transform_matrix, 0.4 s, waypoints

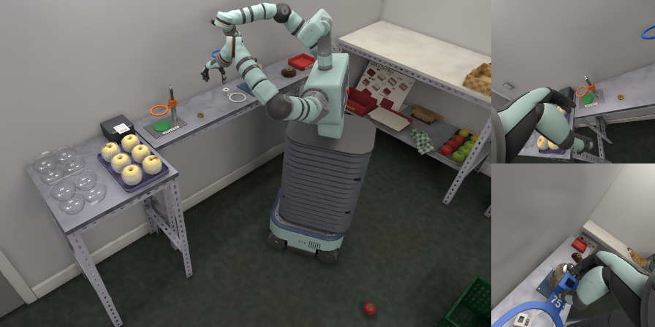R 558 -147 1141, 21 -12 -97, -51 -86 0, 23, tips 14 20 104, 17 56 105, 2 56 105. L 468 304 1201, 0 -17 -99, -100 0 0, 58, tips 12 -4 104, 18 -75 105, 3 -75 106. Base. Camera -71 1533 1947, 23 -70 -67, -95 -32 1
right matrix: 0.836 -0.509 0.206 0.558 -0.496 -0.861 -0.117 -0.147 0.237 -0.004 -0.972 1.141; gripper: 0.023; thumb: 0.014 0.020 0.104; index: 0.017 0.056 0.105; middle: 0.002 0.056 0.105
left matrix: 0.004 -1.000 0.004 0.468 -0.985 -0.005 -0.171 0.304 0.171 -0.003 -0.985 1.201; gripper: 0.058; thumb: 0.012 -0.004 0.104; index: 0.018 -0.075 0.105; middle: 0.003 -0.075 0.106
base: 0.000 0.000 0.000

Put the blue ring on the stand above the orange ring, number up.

right matrix: 0.835 -0.509 0.207 0.556 -0.496 -0.861 -0.114 -0.151 0.237 -0.007 -0.972 1.141; gripper: 0.009; thumb: 0.018 0.061 0.082; index: 0.017 0.028 0.091; middle: 0.004 0.041 0.099
left matrix: 0.004 -1.000 0.005 0.467 -0.986 -0.005 -0.169 0.300 0.169 -0.004 -0.986 1.203; thumb: 0.013 -0.004 0.104; index: 0.018 -0.074 0.105; middle: 0.003 -0.074 0.105
base: 0.011 0.020 0.000
